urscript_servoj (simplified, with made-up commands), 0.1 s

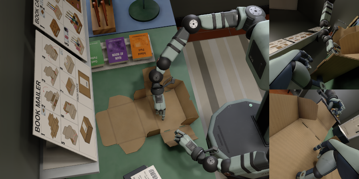R joints 98 9 47 62 13 -35 -93, 572 6 13, 1 2 -100, 11 99 2, 52, tips 17 -6 103, 13 80 106, 5 37 63, -9 33 55. L joints 89 62 51 89 -33 -31 -94, 545 203 87, 38 -62 -69, -36 59 -73, 29, tips 13 -11 91, 13 -68 91, 6 -37 63, -8 -34 55. Torso joints 634. Base. Camera 802 930 1653, -6 -55 -83, -97 21 -7
right: servoj([1.7159, 0.1561, 0.8285, 1.0873, 0.2201, -0.6116, -1.6199])
right: rq_move(91)
right: set_thumb([0.017, -0.006, 0.103])
right: set_index([0.013, 0.080, 0.106])
right: set_middle([0.005, 0.037, 0.063])
right: set_ring([-0.009, 0.033, 0.055])
left: servoj([1.5469, 1.0739, 0.8840, 1.5544, -0.5789, -0.5337, -1.6391])
left: rq_move(164)
left: set_thumb([0.013, -0.011, 0.091])
left: set_index([0.013, -0.068, 0.091])
left: set_middle([0.006, -0.037, 0.063])
left: set_ring([-0.008, -0.034, 0.055])
set_torso([0.634])
set_base([0.000, 0.000, 0.0000])

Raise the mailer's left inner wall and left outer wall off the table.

right: servoj([1.6912, 0.1241, 0.8063, 1.0538, 0.2424, -0.6089, -1.6158])
right: rq_move(90)
right: set_thumb([0.018, -0.006, 0.103])
right: set_index([0.012, 0.081, 0.105])
right: set_ring([-0.009, 0.033, 0.056])
left: servoj([1.7408, 1.0433, 0.8396, 1.6621, -0.3565, -0.4435, -1.6361])
left: rq_move(167)
left: set_thumb([0.013, -0.012, 0.091])
set_torso([0.632])
